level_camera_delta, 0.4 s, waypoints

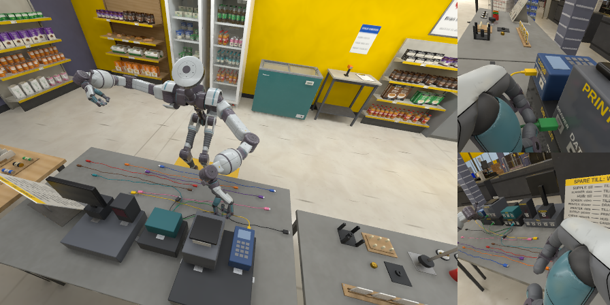R -829 668 1193, 76 65 5, 6 0 -100, 8, tips 24 38 133, 26 78 136, 9 55 93. L 37 898 465, -11 75 -66, -99 0 17, 0, tips 23 -51 133, 27 -71 135, 9 -55 82. Base. Camera 1013, 6 67 74, 100 -9 0

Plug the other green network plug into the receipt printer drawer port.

R500500499500500500501t500500500i500500500m500500500 L498501491500500500500t504480487i504520488m500499498 B500500500
